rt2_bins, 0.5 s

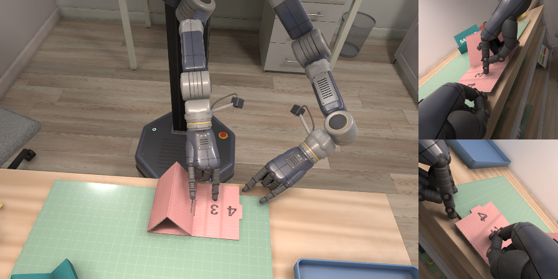R 552 129 17, 12 -2 -99, 95 30 11, 0, tips 26 81 92, 21 107 124, 5 40 64, -10 38 59, -39 124 84. L 539 275 -2, 2 -34 -94, -64 72 -27, 0, tips 25 -81 92, 21 -107 124, 5 -41 64, -10 -37 59, -28 -103 103. Base. Camera 986 139 675, -65 -2 -76, -8 100 4

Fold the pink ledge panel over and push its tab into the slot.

0 124 127 117 128 128 128 255 128 128 128 128 128 128 128 128 128 128 128 128 128 128 128 130 117 126 128 128 128 255 128 128 128 128 128 128 128 128 128 128 128 128 128 128 128 128 128 128
